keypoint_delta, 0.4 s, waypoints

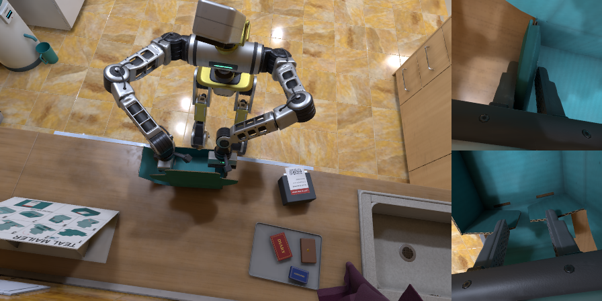R -167 1039 349, 0 100 -2, -5 -2 -100, 46. L 37 1090 318, -3 89 -45, -100 -1 5, 22. Base. Camera 1120, 5 93 37, 100 -5 0

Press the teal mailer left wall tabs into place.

R500509500499499507498501498 L503501499513500498487500500 B500500500
